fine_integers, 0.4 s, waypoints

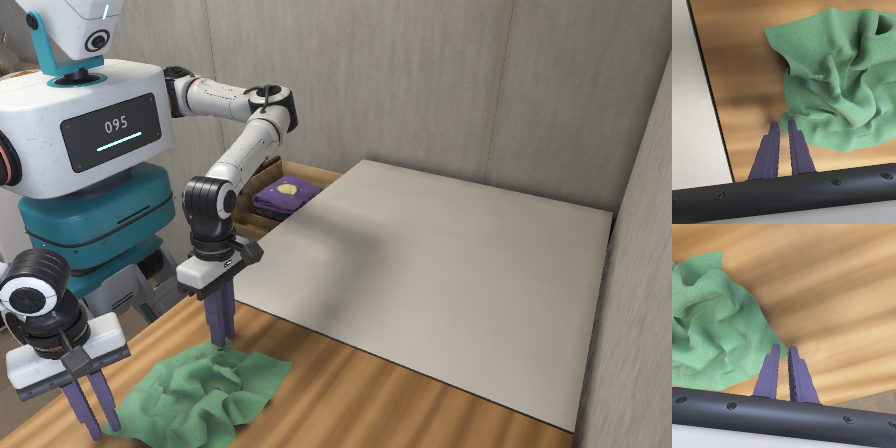R 416 -325 813, 3 5 -100, -47 -88 -6, 14. L 442 -102 813, 0 -7 -100, 4 -100 7, 14. Base. Camera 935 -566 1417, -43 75 -51, 87 49 -1
41630,-32532,81301,-29924,7534,-219,1381,44210,-10151,81322,30755,556,-55,1403,0,0,0

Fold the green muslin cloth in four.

41911,-31959,81099,-29832,7443,-315,701,44283,-10681,81207,30733,556,35,609,-11,4,0
